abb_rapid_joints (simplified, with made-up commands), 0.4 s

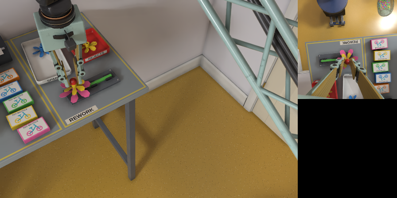R joints -10 49 95 0 36 24, 850 138 86, 0 0 -100, 25 97 0, 28. Torso joints 154. Camera 164 361 871, 48 -38 -79, -58 -81 3
MoveAbsJ [-9.5,48.6,95.3,0.2,35.9,23.9], v10, fine, tool0;
g_MoveTo 27.8;
Set_torso [153.8];

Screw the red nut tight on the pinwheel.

MoveAbsJ [-9.5,48.6,95.3,0.3,36.1,-14.0], v10, fine, tool0;
